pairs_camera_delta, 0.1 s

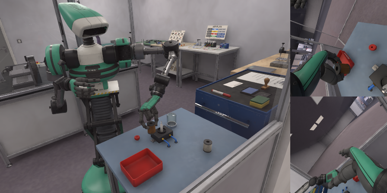R -224 -59 798, 100 -5 2, 4 33 -94, 96, tips 15 -12 123, 21 106 124, 4 106 125, -13 107 122, -28 104 102. L 29 134 833, 24 97 3, 90 -23 38, 31, tips 14 -24 124, 24 -71 125, 6 -70 125, -10 -42 56, -22 -42 51. Base. Camera 611, -7 -91 -41

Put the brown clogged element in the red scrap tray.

R: position x=+0 y=+0 z=+0 rotation rx=+0.0 ry=+0.0 rz=+0.0 thumb thumb_x=+0 thumb_y=+0 thumb_z=+0 | L: position x=-25 y=+34 z=-36 rotation rx=-0.5 ry=-0.3 rz=+0.0 grip=-15 thumb thumb_x=+2 thumb_y=-18 thumb_z=-5 index index_x=-1 index_y=+11 index_z=-3 middle middle_x=+0 middle_y=+8 middle_z=-2 ring ring_x=+0 ring_y=+0 ring_z=+0 little little_x=+1 little_y=+0 little_z=+0 | base forward=+0 left=+0 turn_left=+0.0
